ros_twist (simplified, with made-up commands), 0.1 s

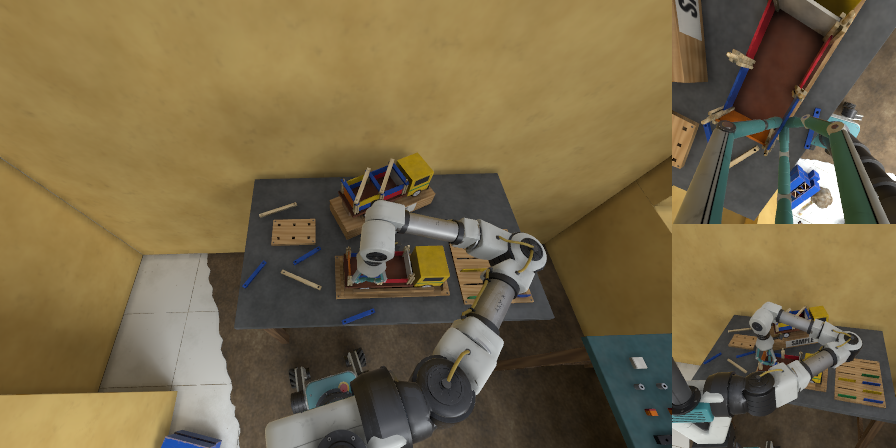R 369 -194 938, 5 -1 -100, -97 24 -6, 1, tips 0 -9 199, 5 3 199, -5 3 198. Base. Camera 100 -26 1817, 48 -13 -87, -26 -97 0

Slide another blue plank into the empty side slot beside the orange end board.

twist: {linear: {x: -0.006, y: 0.002, z: -0.013}, angular: {x: 0.00, y: 0.00, z: 0.00}}
gripper: {position: 0.001}
thumb: {thumb_x: 0.000, thumb_y: 0.000, thumb_z: 0.000}
index: {index_x: 0.000, index_y: 0.000, index_z: 0.000}
middle: {middle_x: 0.000, middle_y: 0.000, middle_z: 0.000}
cmd_vel: {linear: {x: 0.000, y: 0.000}, angular: {z: 0.00}}
